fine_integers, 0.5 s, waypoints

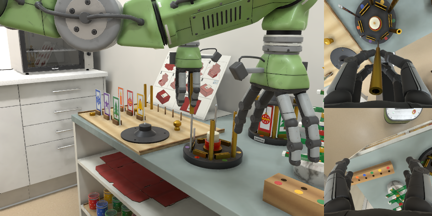R 484 -331 176, 0 0 -100, 0 100 0, 126, tips 18 -74 147, 18 74 147, -18 74 147, -18 -74 147. L 464 -9 173, 0 1 -100, -25 -97 -1, 6, tips 18 10 146, 18 -12 147, -18 -5 145, -18 5 145. Base. Camera 145 -712 353, 32 91 -25, 94 -33 1
48428,-33134,17572,-1,-31400,-10,12610,1842,-7385,14667,1842,7366,14673,-1842,7366,14673,-1842,-7366,14673,46421,-910,17309,-31087,3980,25,576,1813,1009,14578,1842,-1167,14653,-1842,-520,14504,-1842,506,14509,0,0,0

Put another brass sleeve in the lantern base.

48503,-33154,17532,-2,-31387,6,12610,1842,-7381,14669,1842,7362,14675,-1842,7362,14675,-1842,-7362,14675,46346,-824,12687,-31070,3983,101,0,1825,-732,13720,1842,1262,13456,-1842,1543,13312,-1842,-1559,13314,9,2,0
